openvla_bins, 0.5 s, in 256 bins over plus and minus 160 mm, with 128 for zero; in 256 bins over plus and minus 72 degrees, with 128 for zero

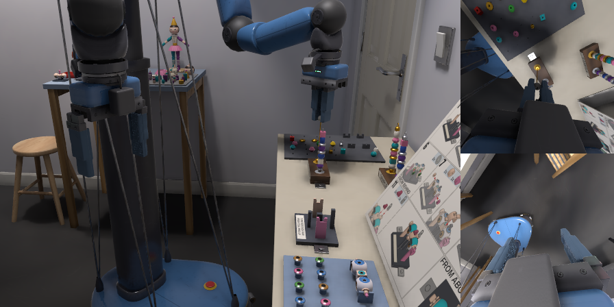R -184 6 648, 1 93 36, -61 29 -74, 94. L 216 -90 969, 1 93 36, 68 26 -68, 14. Base. Camera 403, -1 -93 -36

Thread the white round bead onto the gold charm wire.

128 128 128 128 128 128 255 129 178 147 128 128 128 0 128 128 128
